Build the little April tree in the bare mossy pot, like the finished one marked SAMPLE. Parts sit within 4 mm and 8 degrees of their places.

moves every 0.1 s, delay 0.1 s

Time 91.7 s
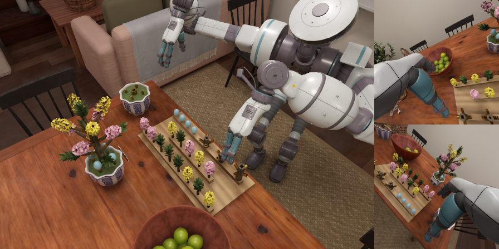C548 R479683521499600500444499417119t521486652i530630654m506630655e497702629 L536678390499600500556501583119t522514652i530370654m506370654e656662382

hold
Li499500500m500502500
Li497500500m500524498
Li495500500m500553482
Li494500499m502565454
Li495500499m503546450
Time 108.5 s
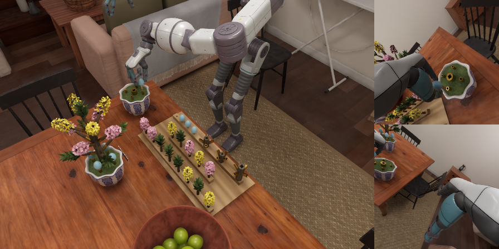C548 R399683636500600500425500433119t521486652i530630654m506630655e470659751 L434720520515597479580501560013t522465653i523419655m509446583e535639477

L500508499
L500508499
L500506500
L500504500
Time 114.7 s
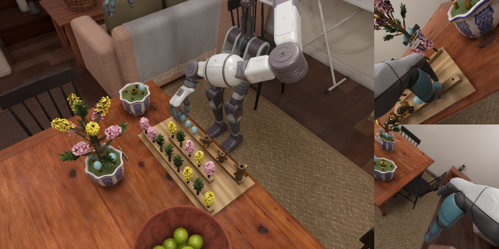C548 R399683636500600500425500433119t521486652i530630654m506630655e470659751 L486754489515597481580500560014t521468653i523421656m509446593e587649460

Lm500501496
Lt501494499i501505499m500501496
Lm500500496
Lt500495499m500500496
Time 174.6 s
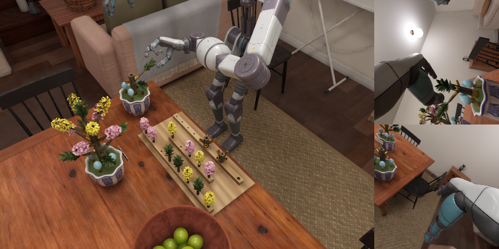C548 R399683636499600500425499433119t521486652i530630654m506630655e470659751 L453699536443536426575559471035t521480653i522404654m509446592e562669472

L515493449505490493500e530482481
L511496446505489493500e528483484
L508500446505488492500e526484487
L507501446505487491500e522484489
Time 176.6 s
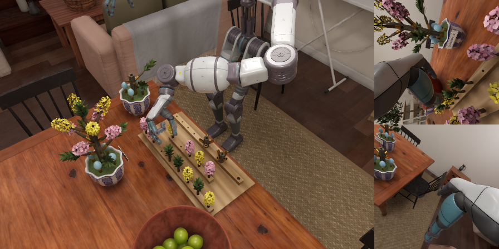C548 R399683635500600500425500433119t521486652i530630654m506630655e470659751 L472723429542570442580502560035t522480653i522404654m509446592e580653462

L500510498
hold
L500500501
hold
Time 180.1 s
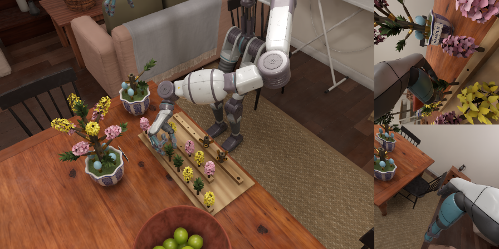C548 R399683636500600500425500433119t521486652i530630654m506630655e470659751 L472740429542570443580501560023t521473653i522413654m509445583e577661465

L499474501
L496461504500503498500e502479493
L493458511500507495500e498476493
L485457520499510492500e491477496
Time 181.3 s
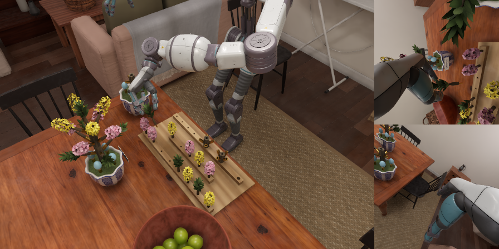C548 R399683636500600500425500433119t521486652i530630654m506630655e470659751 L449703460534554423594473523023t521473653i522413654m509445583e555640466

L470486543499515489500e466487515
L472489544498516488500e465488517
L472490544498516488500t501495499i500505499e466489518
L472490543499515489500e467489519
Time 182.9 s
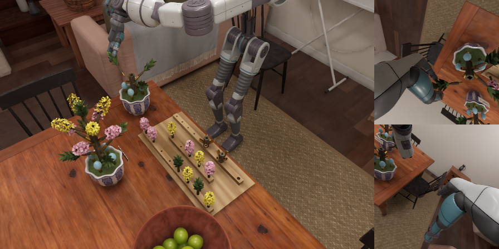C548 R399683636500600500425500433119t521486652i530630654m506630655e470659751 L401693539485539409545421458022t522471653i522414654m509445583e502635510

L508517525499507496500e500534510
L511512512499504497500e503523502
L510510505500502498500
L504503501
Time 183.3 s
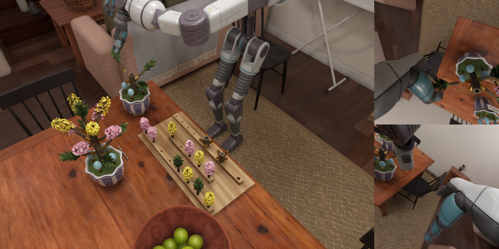C548 R399683636500600500425500433119t521486652i530630654m506630655e470659751 L403700549480539410536418456022t522471653i522414654m509445583e502645512

L501501501
hold
hold
L502503497499501500500
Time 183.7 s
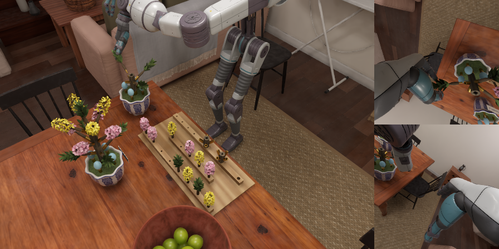C548 R399683636500600500425500433119t521486652i530630654m506630655e470659751 L404700549479540411536418455022t522471653i522414654m509445583e502645512

L505505495498502500500
L505505494
L503503496
L502503497
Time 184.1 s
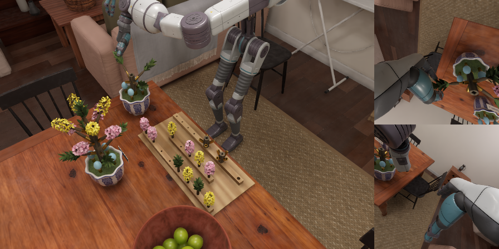C548 R399683635500600500425500433119t521486652i530630654m506630655e470659751 L405702547478538410535417456022t522471653i522414654m509445583e504646510

L503503497
L504504495
L505505493
L505506492
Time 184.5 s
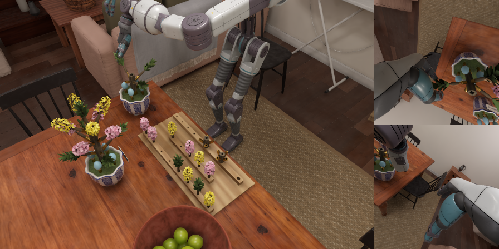C548 R399683636500600500425500433119t521486652i530630654m506630655e470659751 L407704546478538410535417456022t522471653i522414654m509445583e505647508

L504505493
L503504496
hold
hold
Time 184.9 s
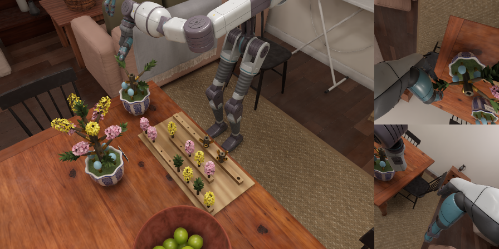C548 R399683636500600500425500433119t521486652i530630654m506630655e470659751 L408705544478538410535417456021t522471653i522414654m509445583e507648507

hold
Lt501497500i500503500
Lt500499500i500501500
Lt500501500i500499500
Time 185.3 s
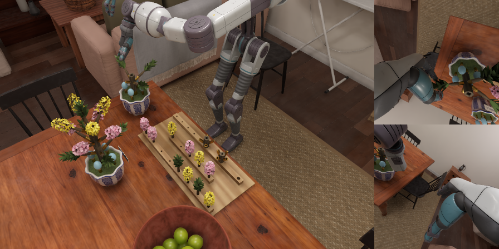C548 R399683636500600500425500433119t521486652i530630654m506630655e470659751 L408705544478538410535417456022t521472653i522413655m509445583e507648507

hold
Lt500501500i500499500
Lt500501500i500499500
Lt500503500i499497500
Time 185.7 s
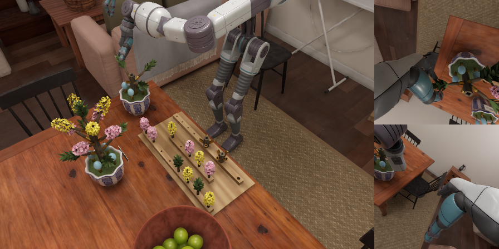C548 R399683636500600500425500433119t521486652i530630654m506630655e470659751 L408705543478538410535417456024t521473653i522412655m509445583e507648507

Li500498500
hold
hold
L499498501m500500501
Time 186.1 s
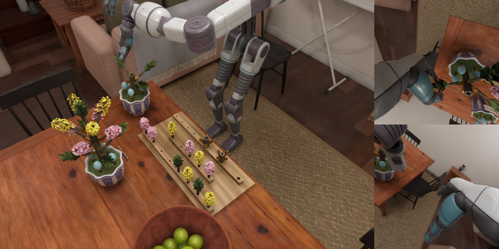C548 R399683636500600500425500433119t521486652i530630654m506630655e470659751 L408705543478538410535417456027t521475653i522410655m509445583e507648507

L492491509t500504500i499496500m500500503
L485482518501499501500t500505500i499495500m500500506
L477470521503497502500i499495500m500500507
L475463514505495503500
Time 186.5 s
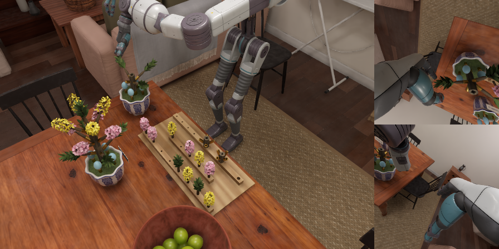C548 R399683635500600500425500433119t521486652i530630654m506630655e470659751 L403698549479539411537418455034t521479653i521405655m509446589e502645512

L485464491506494503500i500499500m499500503
L499473465507493504500e513488476
L511483447507493505500m500500501
L517491443508493505500m500500501
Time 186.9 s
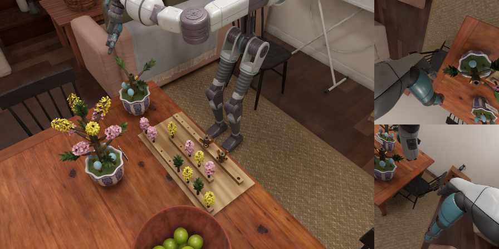C548 R399683636500600500425499433119t521486652i530630654m506630655e470659751 L401686539485547413546425452035t521480653i521404655m508446592e506640506

L521499445508492505500
L521500447508491505500
L522502449508491505500e538507463
L523505449508491505500e540508465
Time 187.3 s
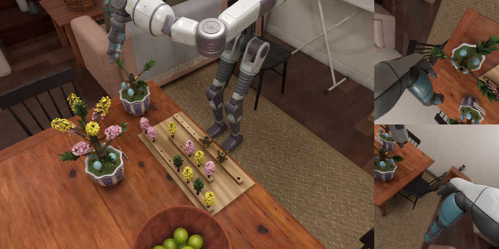C548 R399683636500600500425499433119t521486652i530630654m506630655e470659751 L411687516492557418557435450035t521480653i521404655m508446593e522644489

L524505448509491505500e542510467
L525507447509490505500e543512470
L525507448509490506500e544512473
L525508449510490506500e545511475
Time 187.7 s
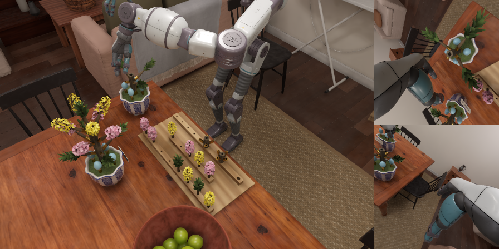C548 R399683635500600500425499433119t521486652i530630654m506630655e470659751 L422690494497567425570448451035t521480653i521404655m508446593e540648476

L526508450510490506500
L526510449509490506500
L527511450509490506500
L527511450509491506500
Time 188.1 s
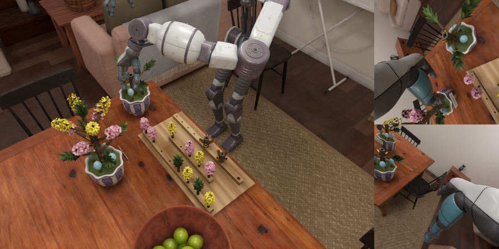C548 R399683636500600500425499433119t521486652i530630654m506630655e470659751 L434694473501577436581461455035t521480653i521404655m508446593e559654468

L528512450509491506500
L528512451510490505500e542506489
L529513452510490505500e541504491
L529514452509491506500e540505493
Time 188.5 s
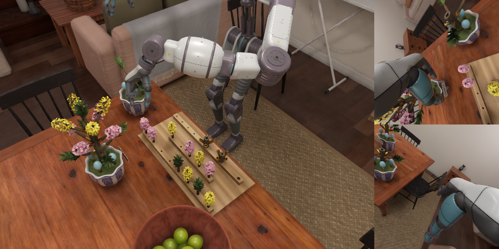C548 R399683636500600500425499433119t521486652i530630654m506630655e470659751 L446699453503585448589474463035t521480653i521404655m508446593e577657463

L530516453508491506500
L531517453508491505500
L531517455508492505500
L531518456508492505500
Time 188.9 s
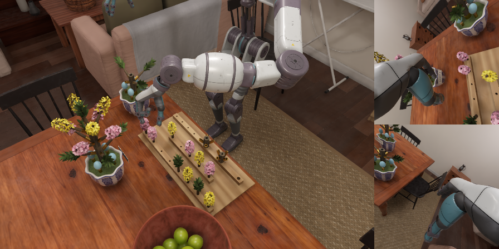C548 R399683636500600500425499433119t521486652i530630654m506630655e470659751 L460706434501591459595486472035t521480653i521404655m508446593e593660462

L533522458508492505500
L535524460507492505500e531504500
L536526465506493504500e531503501
L535528472505494504500
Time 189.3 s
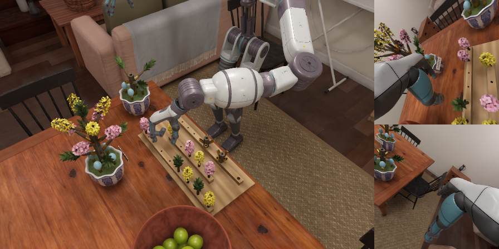C548 R399683636500600500425499433119t521486652i530630654m506630655e470659751 L475716418499595469598495482035t521480653i521404655m508446593e606662463

L529526484504495503500
L522521494503496502500
L511511500
hold
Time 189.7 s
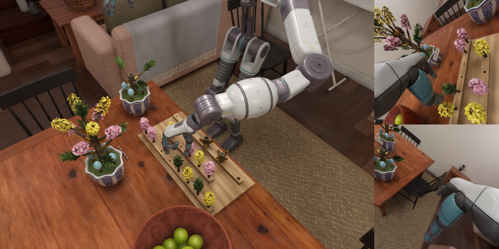C548 R399683635500600500425499433119t521486652i530630654m506630655e470659751 L484725414497596473599500488035t521480653i521404655m508446593e615664464

hold
hold
L500501500
hold
L500506501
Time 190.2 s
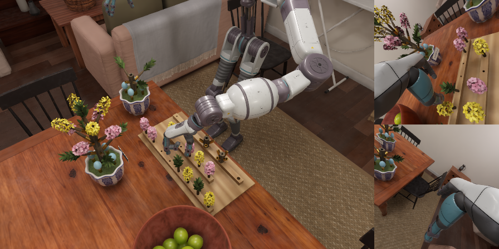C548 R399683636500600500425500433119t521486652i530630654m506630655e470659751 L484725414497596473599499487035t521480653i521404655m508446593e615664464

L501516502500500501500
L501525502
L500526501
L499523500
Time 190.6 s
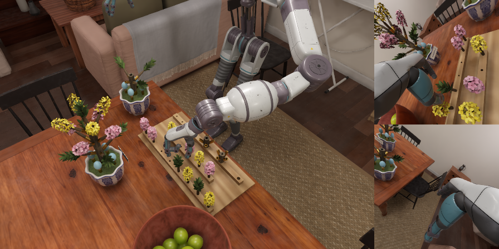C548 R399683636500600500425500433119t521486652i530630654m506630655e470659751 L484733414497596473599500487035t521480653i521404655m508446593e614668466

L500520500
L501513500
L500505500
hold
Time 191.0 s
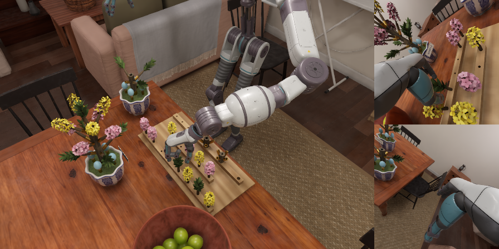C548 R399683636500600500425500433119t521486652i530630654m506630655e470659751 L484740414496596473599500487035t521480653i521404655m508446593e614670467

hold
Lt500496500i500504500
L500501500t500495500i500505500
Li500505500
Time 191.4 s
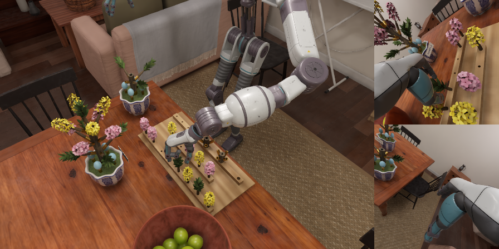C548 R399683636500600500425500433119t521486652i530630654m506630655e470659751 L484740414496596473599500487031t521478653i521407655m508446593e614670467

Lt500496500i500505500
Lt500497500i501505500
Lt500497500i501505500
Lt500501500i500501500
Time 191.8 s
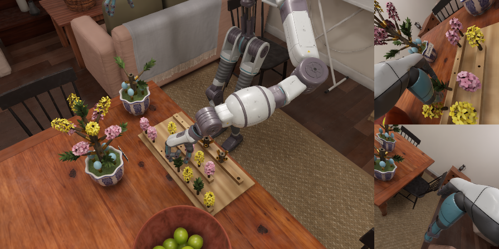C548 R399683636500600500425500433119t521486652i530630654m506630655e470659751 L484740414496596473599500487026t521474653i522411655m508446593e613670467

Lt500497499i500504499m500500499
Lt500496499m500500496
Lt500495499i500505499
Lm500500496
Lt501496500m500500496
Lm500500496
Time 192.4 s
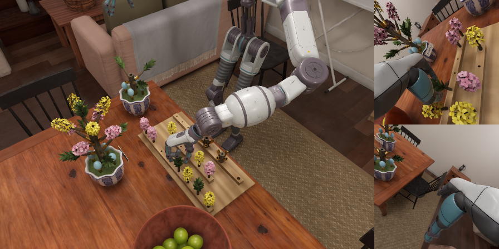C548 R399683636500600500425500433119t521486652i530630654m506630655e470659751 L484740414496596473599500487024t521474653i522413654m508446588e613670467

L500493500m500500497
L500482500
L500469500e505485494
L500460500e505482493
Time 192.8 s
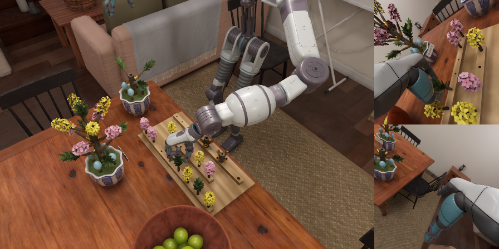C548 R399683635500600500425500433119t521486652i530630654m506630655e470659751 L484735414496596473599500487024t522473653i522413654m508446584e615667465

L500458500e504483494
L500463500501501500500
L500473500
L500483499
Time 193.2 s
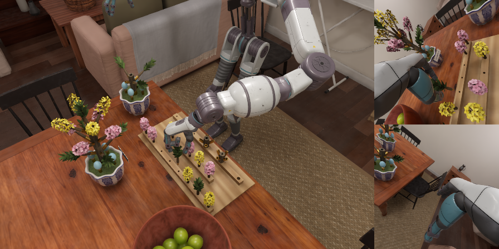C548 R399683636500600500425500433119t521486652i530630654m506630655e470659751 L484719415496596473599500487023t522473653i522413654m508446584e616661463

L500491499t499496500m500499499
hold
L500499500
Lt500495499i500505500
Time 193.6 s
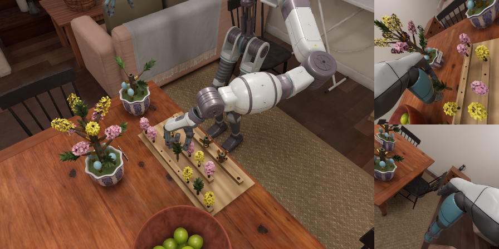C548 R399683636500600500425500433119t521486652i530630654m506630655e470659751 L484715414496596474599500487023t521473653i522413654m508445583e616661463

hold
hold
L502500500 B502499500
L504500501 B503499500
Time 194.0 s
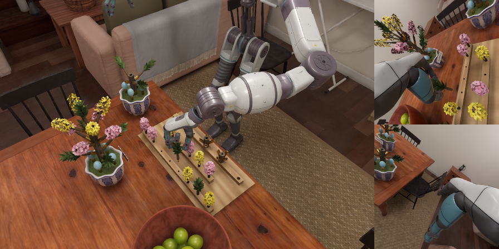C548 R399683636500600500425500433119t521486652i530630654m506630655e470659751 L484715414496596474599500487022t521472653i522413655m508445583e616661463

L505500501 B505498500
L507501502 B507497500
L509501502 B509495500
L510501503 B510495500
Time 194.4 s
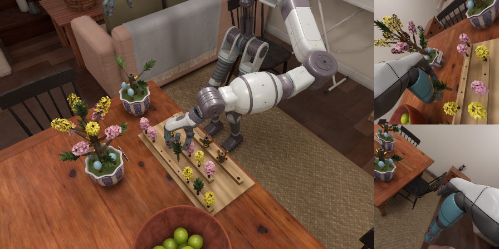C548 R397683635499600500425499433119t521486652i530630654m506630655e467659750 L485715414496596473599501487022t521472653i522413655m508445583e617660463

L511500503 B511494500
L513499503 B512494500
L515501503 B513494500
L515501504 B514493500
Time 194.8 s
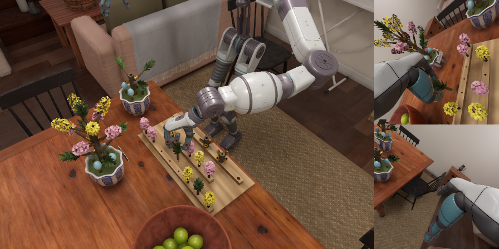C548 R391683634500600500425499433119t521486652i530630654m506630655e461659749 L484715414496596473599500487022t521472653i522414655m508445583e617659462

L515501503 B515493501
L515499503 B515493501
L515500504 B514493500
L516501504 B514492500
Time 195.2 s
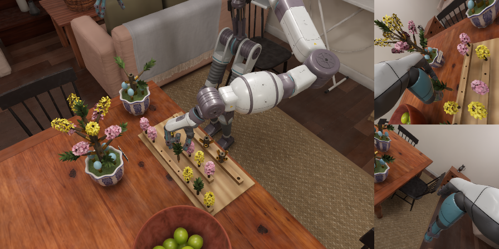C548 R384683631500600500425500433119t521486652i530630654m506630655e454659747 L485715414496596473599500487022t521472653i522414655m508445583e617657461

L516500504 B514493500
L515499503 B514493500
L513500503 B513494500
L512501503 B512494500
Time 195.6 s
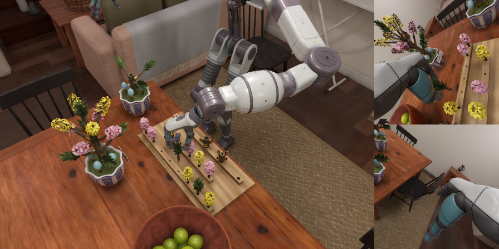C548 R378683630500600500425499433119t521486652i530630654m506630655e448659745 L484715414496596473599500487022t521472653i522414655m508445583e617655461

L511500503 B510495500
L510500503 B509495500
L509499502 B508496500
L507500502 B506497500
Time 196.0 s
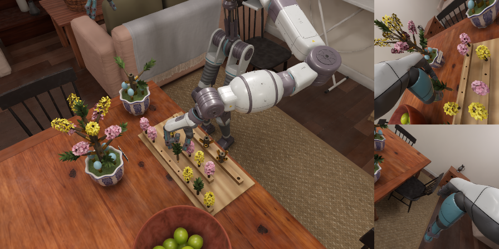C548 R373683628500600500425500433119t521486652i530630654m506630655e443659744 L484715414496596473599500487022t521472653i522414655m508445583e617653460

L504501501e505494500 B504498500
L503501500 B503499500
L502498500
hold
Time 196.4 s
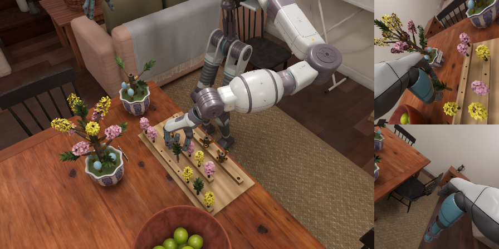C548 R371683628500600500425500433119t521486652i530630654m506630655e442659743 L484715414496596473599500487022t521472653i522414655m508445583e617651460

hold
hold
hold
L490491508502500498500
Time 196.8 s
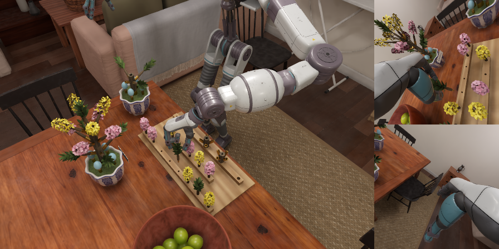C548 R372683628500600500425500433119t521486652i530630654m506630655e442659743 L484715414496596473599500487022t521472653i522414655m508445583e617651460

L479482517503500495500
L467479526505500493500
L460484533506500491500
L456487536507500490500
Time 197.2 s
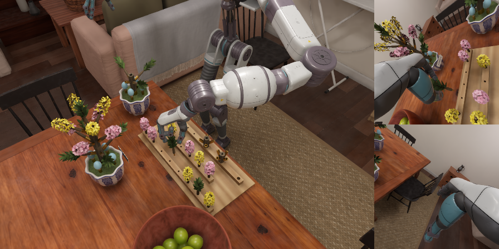C548 R372683628499600500425500433119t521486652i530630654m506630655e442659743 L475709422503598479599494487022t521472653i522414655m508445583e603654456

L455488536507500489500e441506491
L455490537508500488500e437503493
L455491537508501488500
L456493537508501488500
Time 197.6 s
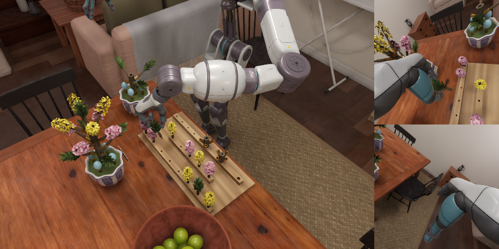C548 R371683628500600500425500433119t521486652i530630654m506630655e442659743 L456704438519598491597480485022t521472653i522414655m508445583e577657453

L456493538509500488500
L455494538509500488500
L455495538508500487500
L456496538508500487500e432493516
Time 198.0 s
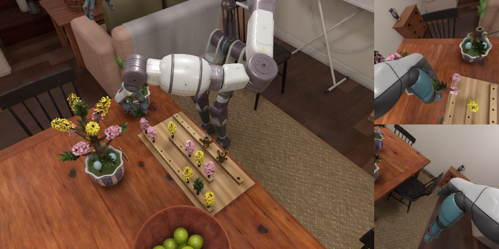C548 R371683628500600500425500433119t521486652i530630654m506630655e442659743 L438702454536593503592465481022t521472653i522414655m508445583e548657456

L456496538508500488500e434492520
L457496538508500489500e435493524
L457498539508500489500e436494529
L458499539508500489500e437493533
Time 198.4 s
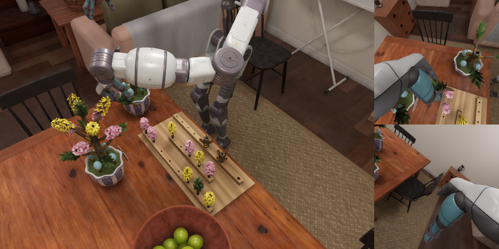C548 R371683628500600500425500433119t521486652i530630654m506630655e442659743 L419700471552584515584452476022t521472653i522414655m508445583e520654466

L458499540508500489500e438491538
L460501541507500490500
L462501540505500492500
L470503535504500494500
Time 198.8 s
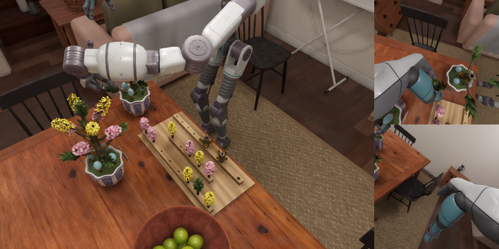C548 R371683628500600500425500433119t521486652i530630654m506630655e442659743 L402700488564572525576443469022t521472653i522414655m508445583e494650483

L480504528503500495500
L490504519502500497500
L497503511
L500503504
